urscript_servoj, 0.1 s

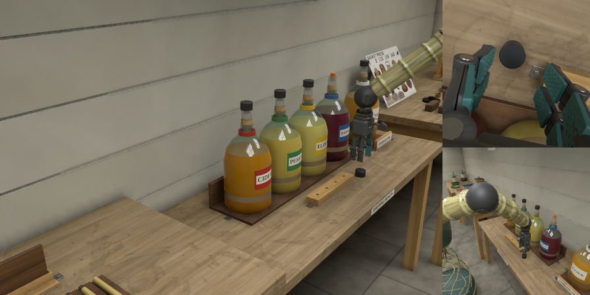R joints 130 48 23 108 -71 -51 32, 690 -391 95, 0 0 -100, -9 100 0, 58. Torso joints 563. Base. Camera -131 1107 770, 69 -63 -36, -68 -73 -3
servoj([2.2749, 0.8312, 0.3957, 1.8849, -1.2350, -0.8874, 0.5657])
rq_move(123)
set_torso([0.563])
set_base([0.000, 0.000, 0.0000])

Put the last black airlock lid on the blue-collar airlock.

servoj([2.2387, 0.8284, 0.3857, 1.8799, -1.2622, -0.8468, 0.5776])
rq_move(122)
set_base([0.000, 0.000, 0.0003])
